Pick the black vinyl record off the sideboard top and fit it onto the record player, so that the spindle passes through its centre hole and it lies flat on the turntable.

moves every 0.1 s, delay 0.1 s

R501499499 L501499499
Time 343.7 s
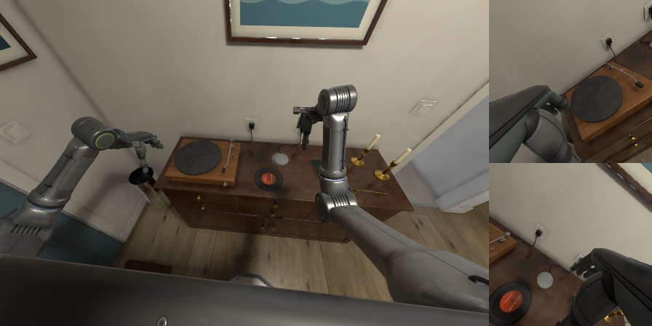C550 R563606381500600500510500600114t518487647i525624648m505625649r485625645l467623622e577619306 L404623366500600500490500400114t518513647i525376648m505376649r485375645l467377622e357607277

hold
Li501500500r500513501l500503501
Li502500500m501500500r500549492l502526508
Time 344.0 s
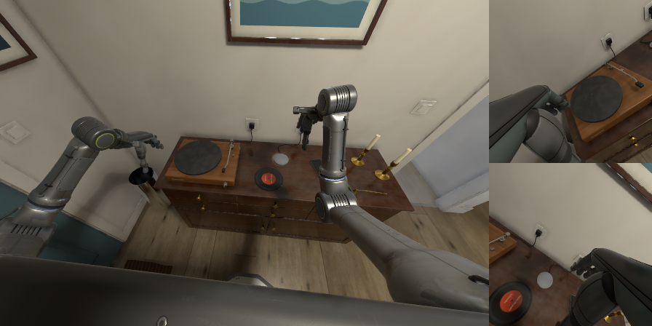C550 R563606381500600500510500600114t518487647i525624648m505625649r485625645l467623622e577619306 L404623366500600500490500400114t518513647i525376648m505376649r485379645l467378623e357607277

L501498498i503500500m502500500r502569465l507563495
R501499498 Lm502500500r503555438l509570461
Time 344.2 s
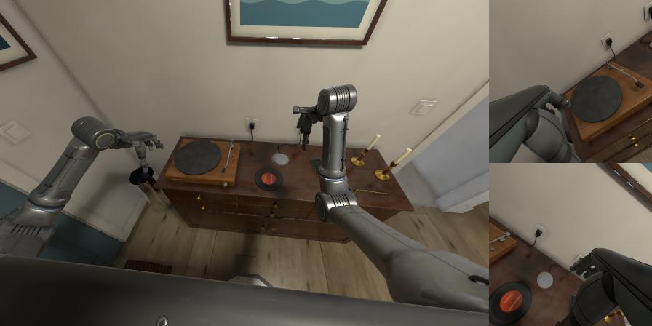C550 R563606381500600500510500600114t518487647i525624648m505625649r485625645l467623622e577619306 L404623366500600500490500400114t518513647i527376649m506376649r485429632l469412630e357607277

Lr502524447l506542446
Lm501500500r501504473l501510460
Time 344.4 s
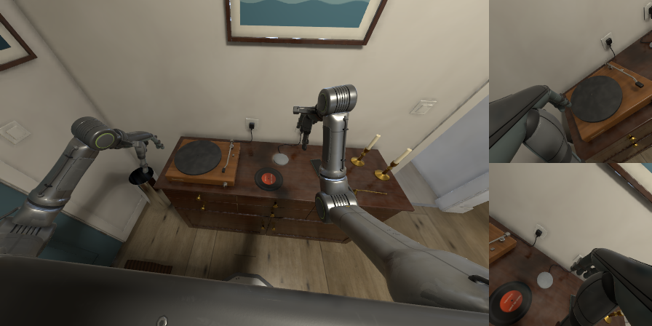C550 R563606381500600500510500600114t518487647i525624648m505625649r485625645l467623622e577619306 L404623366500600500490500400114t518513647i528376648m507376649r488452586l475456589e357607277

Ll500499486
Ll501501496
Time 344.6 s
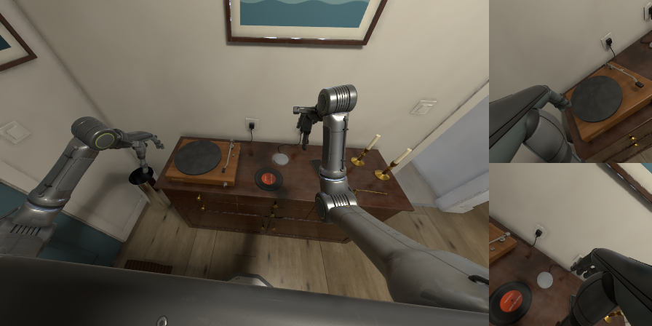C550 R563606381500600500510500600114t518487647i525624648m505625649r485625645l467623622e577619306 L404623366500600500490500400114t518513647i528376648m507376649r488453579l474455575e357607277

Ll501500498
Ri501500500r500488501l500497501
Ri502500500m502500500r500451492l502474508
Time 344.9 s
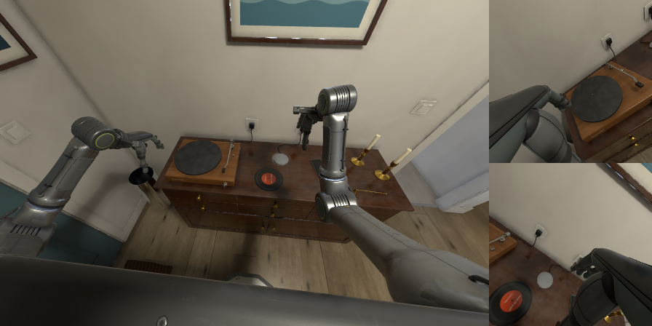C550 R563606381500600500510500600114t518487647i525624648m505625649r485624645l467623623e577619306 L404623366500600500490500400114t518513647i528376648m508376649r488453579l475455573e357607277

Ri503500500r502431465l507437495 Ll500499499
Rm502500500r503444438l509430461
